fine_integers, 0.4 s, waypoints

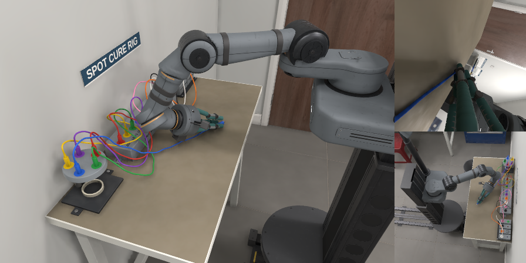R 446 0 20, -49 -75 -45, 60 -66 45, 16. Base. Camera 234 837 632, 26 -75 -61, -95 -32 -1
44574,-18,1977,21319,4979,-9855,1583,0,0,0

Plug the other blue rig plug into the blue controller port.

45323,396,5511,24157,3669,-7618,601,-6,7,0
